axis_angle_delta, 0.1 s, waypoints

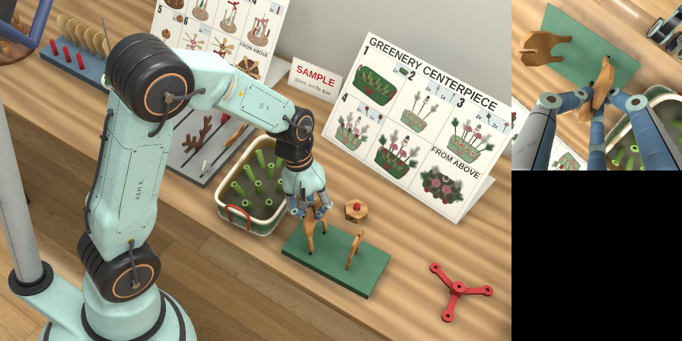R 325 -209 119, 0 -29 -96, -1 96 -29, 1, tips 0 -12 146, 5 4 145, -6 4 145. Base. Camera -354 -501 1161, 53 34 -78, 55 -84 0

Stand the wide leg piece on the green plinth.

position: 0.1 0.2 -0.9; rotation: -0.69 0.72 0.03 0.5; gripper: 1.0; thumb: 0.0 1.8 -1.1; index: -1.9 -1.3 -1.5; middle: 2.0 -1.3 -1.5
base: 0.0 0.0 0.0
